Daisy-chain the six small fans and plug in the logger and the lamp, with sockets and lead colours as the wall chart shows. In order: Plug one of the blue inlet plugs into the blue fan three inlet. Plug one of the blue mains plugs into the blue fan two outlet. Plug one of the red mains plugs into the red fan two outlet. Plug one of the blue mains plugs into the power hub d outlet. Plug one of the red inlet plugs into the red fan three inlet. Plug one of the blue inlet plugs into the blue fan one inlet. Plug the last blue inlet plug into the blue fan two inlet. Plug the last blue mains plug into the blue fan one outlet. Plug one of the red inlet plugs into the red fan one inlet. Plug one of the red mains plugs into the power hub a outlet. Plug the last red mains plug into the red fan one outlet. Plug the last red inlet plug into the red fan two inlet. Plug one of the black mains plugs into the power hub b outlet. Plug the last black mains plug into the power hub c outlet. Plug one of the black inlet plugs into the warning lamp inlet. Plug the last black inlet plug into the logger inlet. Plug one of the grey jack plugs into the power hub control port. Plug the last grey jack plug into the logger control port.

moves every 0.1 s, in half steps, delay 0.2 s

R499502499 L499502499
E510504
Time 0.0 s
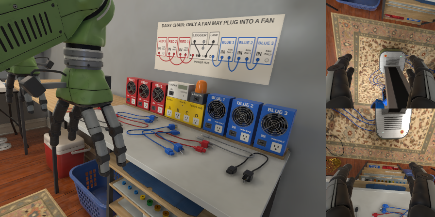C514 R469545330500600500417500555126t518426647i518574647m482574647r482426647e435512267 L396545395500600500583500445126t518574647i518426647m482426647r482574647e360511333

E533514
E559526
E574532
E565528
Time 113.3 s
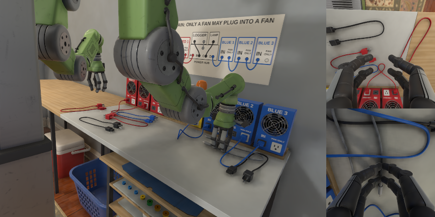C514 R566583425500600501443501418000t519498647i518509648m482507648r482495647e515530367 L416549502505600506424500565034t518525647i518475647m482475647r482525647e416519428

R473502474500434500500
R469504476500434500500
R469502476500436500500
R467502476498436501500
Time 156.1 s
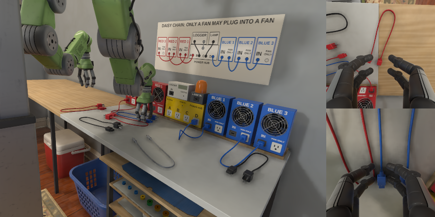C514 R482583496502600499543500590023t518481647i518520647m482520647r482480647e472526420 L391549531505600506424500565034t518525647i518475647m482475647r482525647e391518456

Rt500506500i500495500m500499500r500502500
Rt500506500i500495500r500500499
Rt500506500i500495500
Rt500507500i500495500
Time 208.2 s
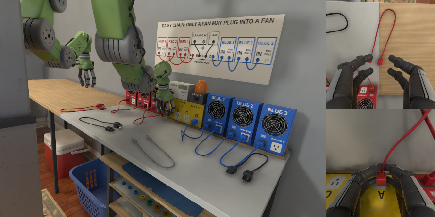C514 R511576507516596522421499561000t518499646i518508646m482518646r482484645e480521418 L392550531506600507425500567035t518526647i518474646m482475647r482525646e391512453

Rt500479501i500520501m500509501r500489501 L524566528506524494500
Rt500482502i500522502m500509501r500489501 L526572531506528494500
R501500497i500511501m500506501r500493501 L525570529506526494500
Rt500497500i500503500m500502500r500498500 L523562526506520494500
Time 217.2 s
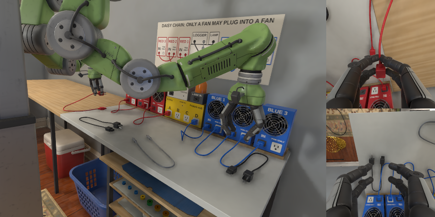C514 R563549382506600506424500566036t518474646i518526647m482526647r482474646e488516371 L407558536514598511443499582000t518502646i518492647m482484646r482518646e394517453

L595470456499492498500
L602484464497492499500
L606496462497492499500t500472481
L602504457499494498500r500460476
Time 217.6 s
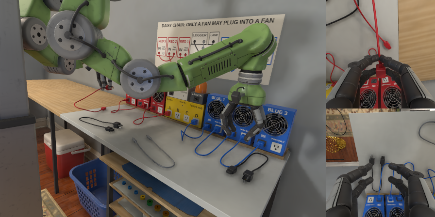C514 R563549382506600507424500566036t518474646i518526647m482526647r482474646e488516371 L425549525514598512438499578000t518502646i518492646m482484646r482517646e397516449

R497502499 L598508450501494497500
L594510439501492497500
L587512431501492497500
L581516425498492497500
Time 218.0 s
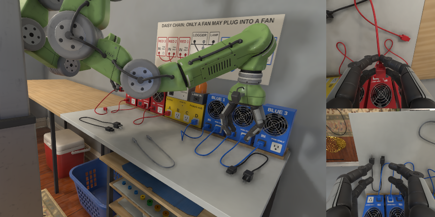C514 R563549382506600506424500565036t518474646i518526647m482526647r482474646e487516371 L446549517513598513434499575000t518502646i518492646m482484646r482517646e401519447

L577524423498492497500e509508483
L576538436499492498500
L577558461501494497500
L576570491501494497500
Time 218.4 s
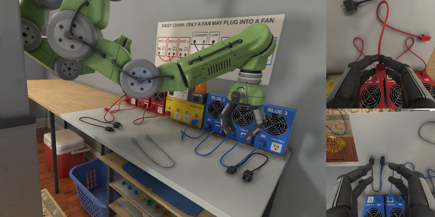C514 R563549382506600507424500566036t518474646i518526647m482526647r482474646e488516371 L463553501513598514430499571000t518502646i518492646m482484646r482517646e403522444

L574574518499492498500
L572570538501492497500
L568564547
L557548545500496496500
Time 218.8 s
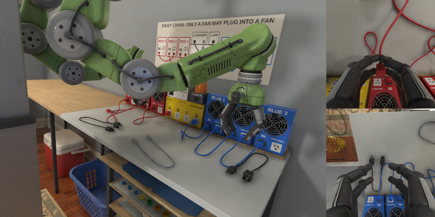C514 R563549382506600507424500566036t518474646i518526647m482526647r482474646e488516371 L479566501511598514426499567000t518502646i518492647m482484646r482517646e412525449

L543530540
L530516534
L517510525
L510504517
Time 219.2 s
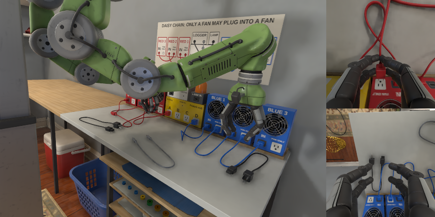C514 R563549382506600507424500565036t518474646i518526647m482526647r482474646e487516371 L490575510512598514424500565000t518502646i518492647m482484646r482517646e421524456

L505502509t500474483i500539474m500537478r500463479
L500502504502500499500t500480488i500531482m500530485r500471486
Lt500486493i500523489m500521491r500480492
Lt500487493i500522489m500520491
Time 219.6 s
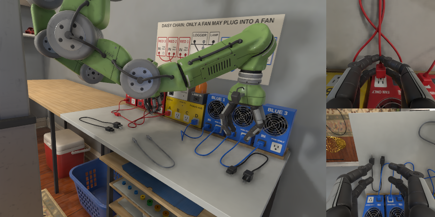C514 R563549382506600507424500566036t518474646i518526647m482526647r482474646e487516371 L492576512512598514424500565000t518502646i518492647m482484646r482517646e423524457

hold
Lt500486493
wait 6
L500502504498504504500
L503502510497508507500
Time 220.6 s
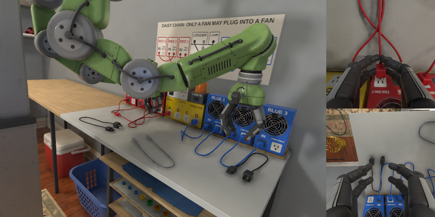C514 R563549382506600507424500566036t518474646i518526647m482526647r482474646e487516371 L492576513513598515424500565000t518502646i518491647m482484646r482518646e423524457

L506502510
L505502509498502501500
L503502505
L503500505
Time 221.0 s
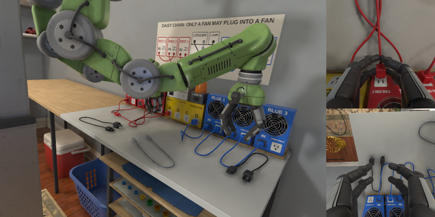C514 R563549382506600507424500566036t518474646i518526647m482526647r482474646e487516371 L493576514510599513427499568000t518502646i518491647m482484646r482518646e426522460

L504500507
L505500509
L505502509
L505502509
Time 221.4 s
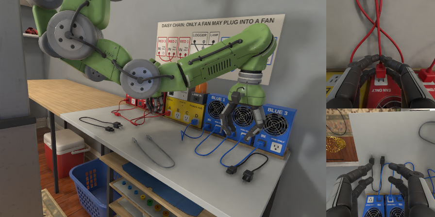C514 R563549382506600507424500566036t518474646i518526647m482526647r482474646e487516371 L495576516510599513427499568000t518502646i518491647m482484646r482518646e427521461

Lt500485492i500524488m500523490r500477491
L500502504i500524487
Lt500482490i500528484m500527487r500473488
Lt500479488i500532481m500530485r500469485
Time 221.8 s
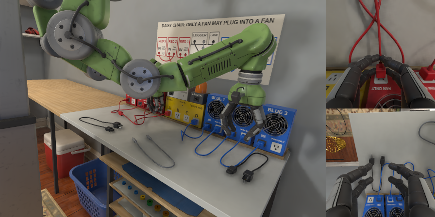C514 R563549382506600507424500565036t518474646i518526647m482526647r482474646e487516371 L495576517510599513426499568000t518502646i518491647m482484646r482518646e428521462

Lt500475484i500537475m500536479r500464480
L504502507t500473482i500540472m500539476r500461477
L507502512t500472481i500542470m500541475r500460476
L512500516m500540475
L513500518r500460476
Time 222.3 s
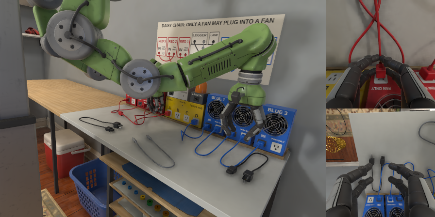C514 R563549382506600507424500565036t518474646i518526647m482526647r482474646e487516371 L496576517510599513426499568000t518502646i518491647m482484646r482517646e429520463

L514500520
L515500521
L514500520
hold
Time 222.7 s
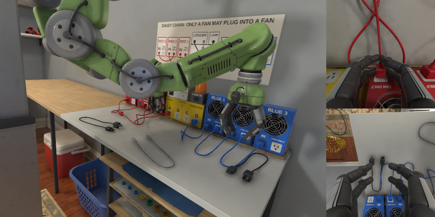C514 R562549381506600507424500565036t518474646i518526647m482526647r482474646e488516371 L497576519510599512426499568000t518502646i518492647m482484646r482517646e431519464

hold
L504502507
L498502501
L496502498
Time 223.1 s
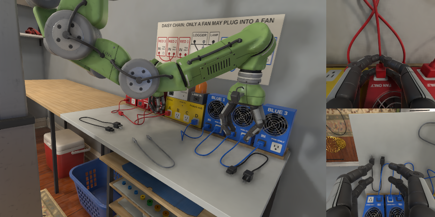C514 R562549381506600507424500565036t518474646i518526647m482526647r482474646e488516371 L497576519510599512426499568000t518502646i518492647m482484646r482517646e431519464

L495502496
hold
hold
L497502499t500475483i500538474m500537478r500463479
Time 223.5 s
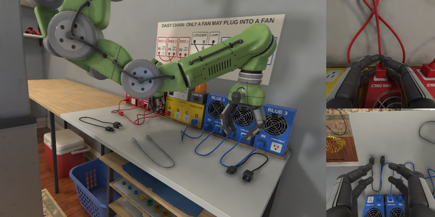C514 R563549382506600507424500566036t518474646i518526647m482526647r482474646e488516371 L497576519510599513427499568000t518502646i518492647m482484646r482517646e429520463

Lt500485490i500527483m500527486r500472486
L498502501t500506498i500504495m500508496r500491496
Lt500521500i500486499m500493500r500506500
L498502501t500522502i500482501m500490501r500508501
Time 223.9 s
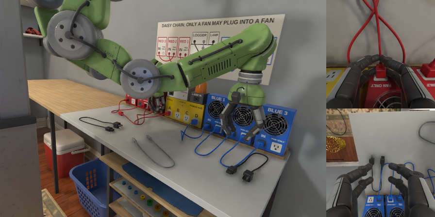C514 R563549382506600507424500566036t518474646i518526647m482526647r482474646e487516371 L497576519510599513427499568000t518503645i518492646m482484646r482518646e430519463

Lt500520501i500479502m500490501r500508501
Lt500508500i500490501m500494501r500505501
Lt500501500i500498500m500498500r500501500
Lm500501500
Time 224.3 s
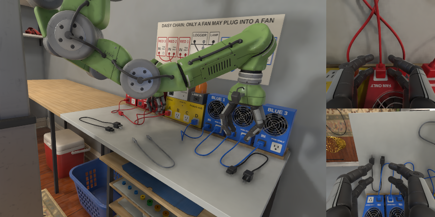C514 R563549382506600507424500566036t518474646i518526647m482526647r482474646e487516371 L497576519510599513427499568038t518527646i518473646m482474647r482526647e430519463

L499500498m500501500
L494492494
L488480488
R497502499 L476462484
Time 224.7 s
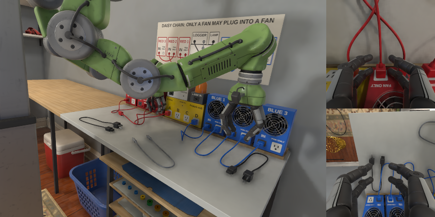C514 R563549382506600507424500566036t518474646i518526647m482526647r482474646e487516371 L497575518510599513426499568034t518525647i518475646m482475647r482526647e429519463

L463450481500494500500
L442454481498474501500
L424468483497450502500
L418484484495434503500
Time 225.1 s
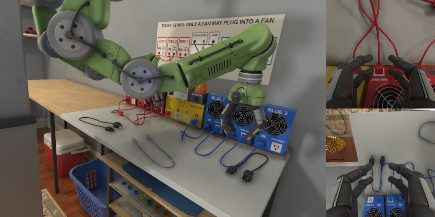C514 R563549382506600507424500565036t518474646i518526647m482526647r482474646e487516371 L490566515510599514422499563034t518525647i518475646m482475647r482526647e424520459

L420496488493426504500
L426502493492424502500
L430504496494424501500
L428504497496424500500
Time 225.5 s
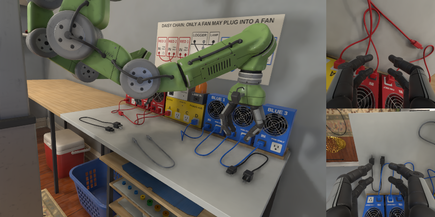C514 R563549382506600507424500566036t518474646i518526647m482526647r482474646e487516371 L474564512502599513402500518034t518525647i518475646m482475647r482526647e416523455

L426506498496424500500
L423512500495426499500
L426522501495430499500
L440536501495444499500
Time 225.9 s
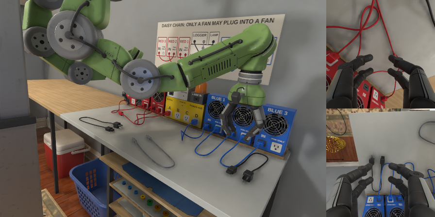C514 R563549382506600507424500565036t518474646i518526647m482526647r482474646e487516371 L459565512498600509406501466034t518525647i518475646m482475647r482525647e409526452

L459544502497462499500
L479542501498480501500
L493530500
L499518498
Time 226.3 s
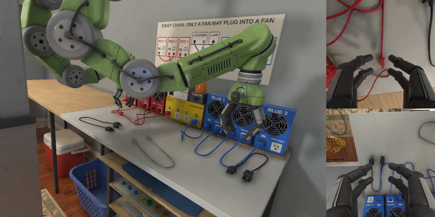C514 R563549382506600507424500566036t518474646i518526647m482526647r482474646e487516371 L450572512496600506420500440034t518525647i518475646m482475647r482526647e405530450

hold
L497504499
hold
hold
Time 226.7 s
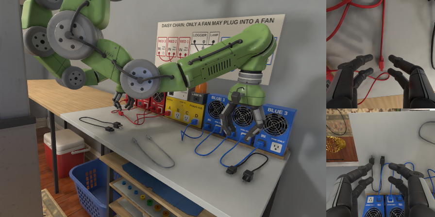C514 R563549382506600507424500565036t518474646i518526647m482526647r482474646e487516371 L450574512496600505421500439034t518525647i518475646m482475647r482526647e405530450

hold
L500492500
L500480500
L499462498
L497450499
L497454499
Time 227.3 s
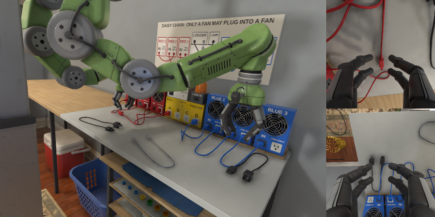C514 R563549382506600507424500565036t518474646i518526647m482526647r482474646e487516371 L450571512496600506420500439034t518525647i518475646m482475647r482525647e406529451

L497470499500500500500
L499488498
L500498500
hold
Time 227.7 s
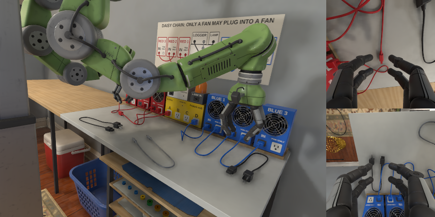C514 R563549382506600507424500566036t518474646i518526647m482526647r482474646e487516371 L450563512496600506420500439034t518525647i518475646m482475647r482526647e406526451

hold
hold
hold
B497497500
B489490500
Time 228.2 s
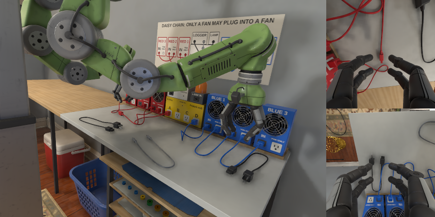C514 R563549382506600507424500565036t518474646i518526647m482526647r482474646e487516371 L450562512496600506420500439034t518525647i518475646m482475647r482525647e406526451

B479481500
B476478500
B481482500
hold
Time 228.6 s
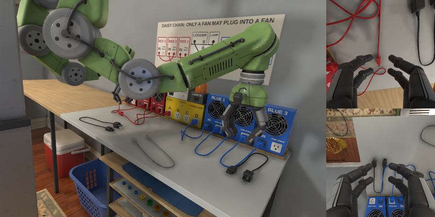C514 R563549374506600506424500565036t518474646i518526647m482526647r482474646e487516362 L450563503496600505421500439034t518525647i518475646m482475647r482526647e406526442

hold
hold
hold
hold
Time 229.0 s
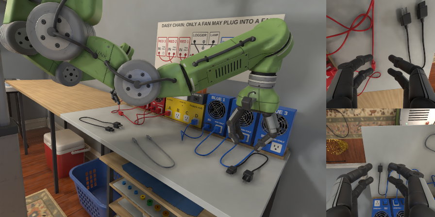C514 R563549369506600507424500566036t518474646i518526647m482526647r482474646e488516359 L451562499496600506420500439034t518525647i518475646m482475647r482525647e407526439

hold
hold
hold
hold
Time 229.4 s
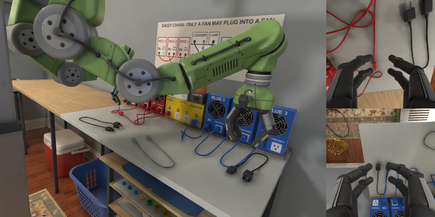C514 R563549370506600507424500565036t518474646i518526647m482526647r482474646e488516359 L450562499496600506420500439034t518525647i518475646m482475647r482526647e406526439

hold
L496510509t500498500i500501500m500502500r500498500
L497516514500498500500i500503499m500503499r500497499
L496526524500496500500t500492498i500511497m500511497r500489497
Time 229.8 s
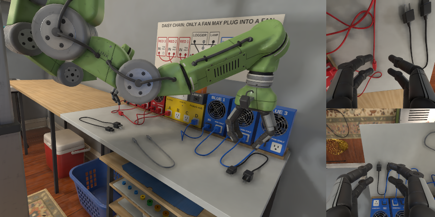C514 R563549370506600506424500565036t518474646i518526647m482526647r482474646e488516359 L451563500496600506420500439034t518525647i518475646m482475647r482525647e407526440

L496536535500496500500t500499500i500501500m500501500r500499500
L494542544500494500500t500494498i500507498m500507498r500493498
L495542545t500503501i500496502m500496502r500504502
L495532534502496499500
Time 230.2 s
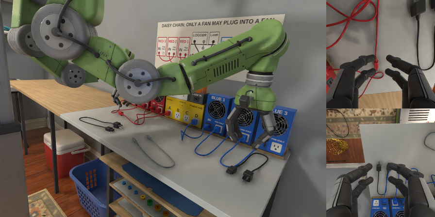C514 R563549370506600507424500566036t518474646i518526647m482526647r482474646e488516359 L450569507495600505422499437024t518520646i518480645m482481645r482520645e409528444

L497520518
L497508507
L497504502m500499500
hold
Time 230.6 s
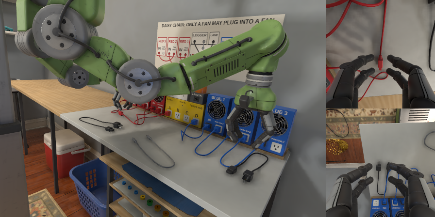C514 R563549370506600507424500565036t518474646i518526647m482526647r482474646e488516359 L449574512495600505424499435029t518522647i518478647m482478647r482522647e409529447

hold
hold
hold
L500502500
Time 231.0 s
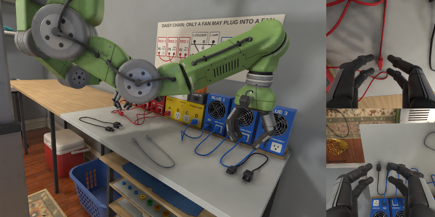C514 R563549370506600507424500566036t518474646i518526647m482526647r482474646e488516359 L449574512495600505424500436029t518522647i518478647m482478647r482523647e409529447

hold
L499502498
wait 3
L501510497499498498500
L503520493
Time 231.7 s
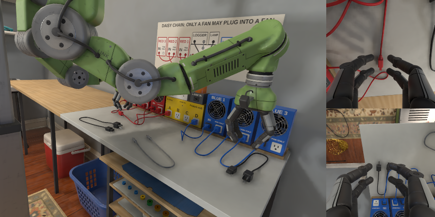C514 R563549370506600507424500566036t518474646i518526647m482526647r482474646e488516359 L449574512495600505424500436029t518522647i518478647m482478647r482523647e409529446

L502534492
L500542493500498500500
L500536496
L499526498
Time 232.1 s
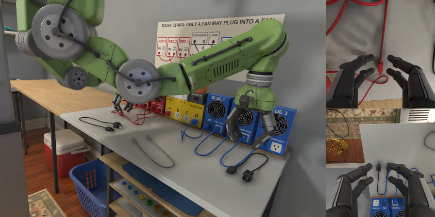C514 R563549370506600507424500565036t518474646i518526647m482526647r482474646e488516359 L450580511496600505424500434029t518522647i518477647m482478647r482523647e409530446

L500514500
L498508501
hold
hold
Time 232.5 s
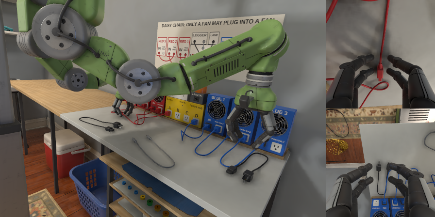C514 R563549370506600507424500565036t518474646i518526647m482526647r482474646e488516359 L450583511495600505425500434029t518522647i518477647m482478647r482523647e409531445

L499502498
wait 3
Lt500495500i500505500m500505500r500494500
hold
Lt500495500i500505500m500505500
Lt500495500i500505500m500505500r500494500
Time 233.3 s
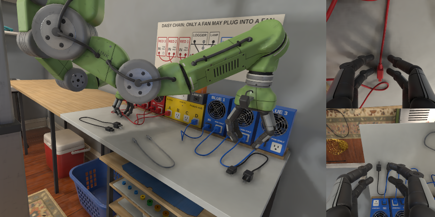C514 R563549370506600507424500565036t518474646i518526647m482526647r482474646e488516359 L450583511496600505425500434025t518520647i518479647m482479647r482520647e409531445

Lt500495500i500505500m500505500r500494500
Lt500495500i500505500m500505500r500494500
Lt500495500i500505500m500501500r500499500
Lt500495500i500505500
